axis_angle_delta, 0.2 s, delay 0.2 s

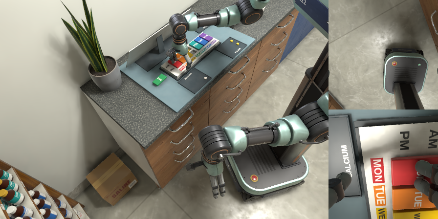R 454 -347 65, 2 -1 -100, 50 -87 2, 76, tips 0 -47 145, 12 46 147, -12 46 146. L 519 245 125, 0 0 -100, 0 -100 0, 126, tips 0 75 145, 12 -74 147, -12 -74 147. Base. Camera 642 493 918, -4 -57 -82, -96 24 -13

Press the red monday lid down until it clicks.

right position: 0.2 0.1 0.9; rotation: 0.76 0.50 0.41 3.9; gripper: 7.9; thumb: 0.0 -0.1 0.0; index: 0.0 0.3 0.2; middle: 0.0 0.3 0.2
left position: 0.4 -0.3 -0.1; rotation: 0.44 0.90 0.00 0.3
base: 0.0 0.0 0.0
